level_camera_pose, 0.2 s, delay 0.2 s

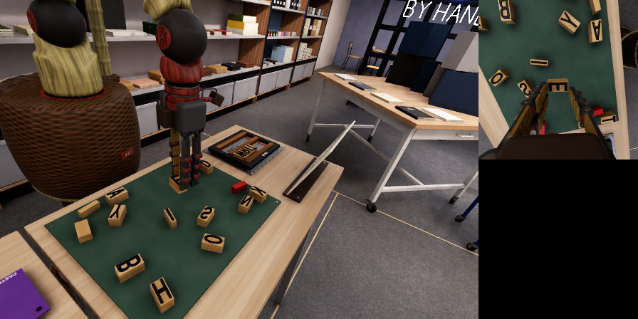R -91 329 441, -1 100 -1, -68 0 73, 41. Base. Camera 411, 6 53 84, 99 -12 0
R477582360499600499432500573041 B500500500

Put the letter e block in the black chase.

R493582384500600501427500568037
